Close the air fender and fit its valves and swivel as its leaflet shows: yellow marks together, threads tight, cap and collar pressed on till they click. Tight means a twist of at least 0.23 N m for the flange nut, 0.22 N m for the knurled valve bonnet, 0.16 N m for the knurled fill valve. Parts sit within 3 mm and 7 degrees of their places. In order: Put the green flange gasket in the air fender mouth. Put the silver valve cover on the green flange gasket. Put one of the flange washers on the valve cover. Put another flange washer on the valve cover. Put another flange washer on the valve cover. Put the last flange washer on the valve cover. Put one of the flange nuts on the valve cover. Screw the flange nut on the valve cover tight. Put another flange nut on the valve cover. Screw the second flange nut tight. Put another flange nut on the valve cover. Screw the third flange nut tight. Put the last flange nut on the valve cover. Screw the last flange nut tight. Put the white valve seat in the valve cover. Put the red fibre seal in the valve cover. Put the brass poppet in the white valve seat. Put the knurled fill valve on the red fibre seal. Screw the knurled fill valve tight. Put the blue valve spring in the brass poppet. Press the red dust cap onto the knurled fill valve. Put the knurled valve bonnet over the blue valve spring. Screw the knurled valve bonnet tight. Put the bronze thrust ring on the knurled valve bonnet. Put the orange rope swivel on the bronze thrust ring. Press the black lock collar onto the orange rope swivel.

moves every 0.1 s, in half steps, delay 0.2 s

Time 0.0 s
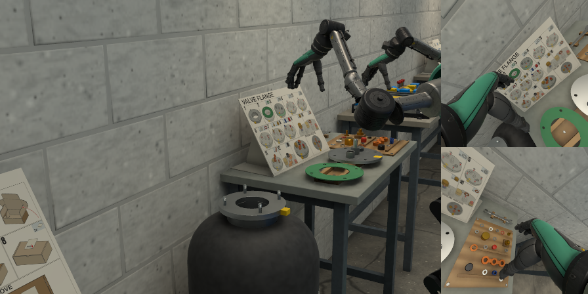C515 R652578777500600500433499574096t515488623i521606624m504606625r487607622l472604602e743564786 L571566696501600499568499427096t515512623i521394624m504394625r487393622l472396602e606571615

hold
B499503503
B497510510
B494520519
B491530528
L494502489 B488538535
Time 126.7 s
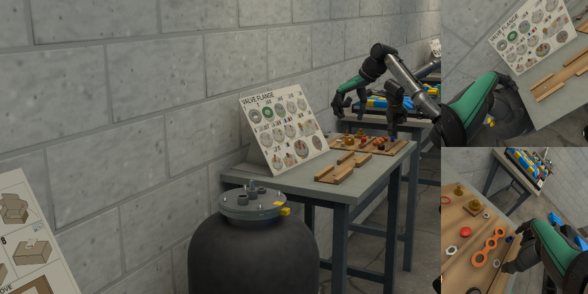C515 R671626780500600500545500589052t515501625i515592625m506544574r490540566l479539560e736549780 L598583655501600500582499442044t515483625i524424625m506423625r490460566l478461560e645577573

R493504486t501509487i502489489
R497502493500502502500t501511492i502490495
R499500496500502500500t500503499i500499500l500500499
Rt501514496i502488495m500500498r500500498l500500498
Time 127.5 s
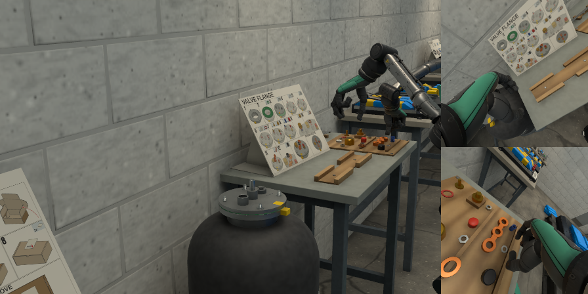C515 R667628773500600501553499585014t516526606i518567606m506544573r490540565l479539559e728552777 L598583655502600500582499442044t515483625i524424625m506423625r490460566l478461560e645577573

hold
hold
R500518500
R500538498500502502500
R500554498
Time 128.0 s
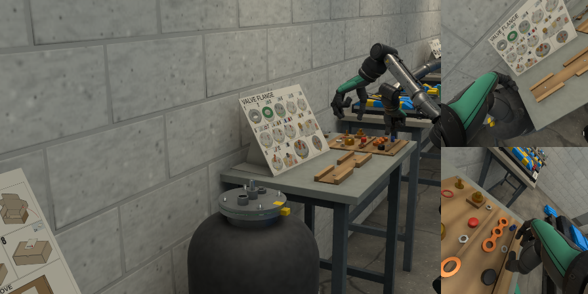C515 R667628773500600501553500585018t517523606i517570608m506544575r490540566l479539560e729552777 L598583655502600500582499442044t515483625i524424625m506423625r490460566l478461560e645577573

R502554500
R502544500
R500528500
R500512500
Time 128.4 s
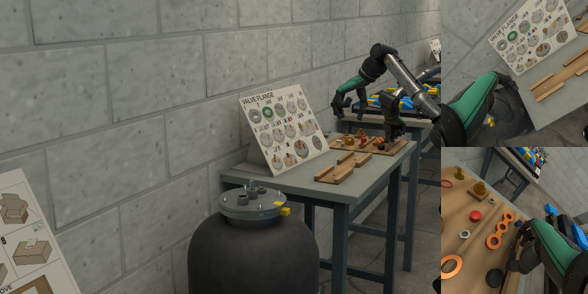C515 R667638772499600500554500584019t517523606i517570608m506544575r490540566l479539560e727557777 L598583655502600500582499442044t515483625i524424625m506423625r490460566l478461560e645577573

hold
hold
Rt500503500i500498501
Rt500505500i500496501
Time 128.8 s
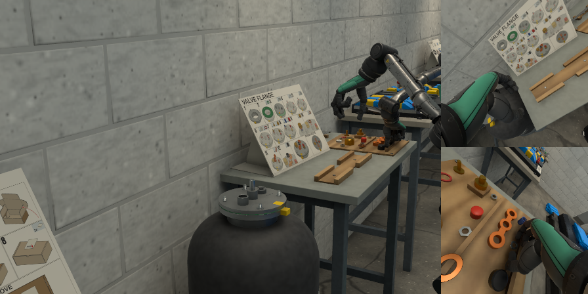C515 R667641773499600501554500584018t517523606i517569607m506544575r490540566l479539560e726558776 L598583655501600500582499442044t515483625i524424625m506423625r490460566l478461560e645577573

hold
Ri500495500
Rt500502500i500495500
hold
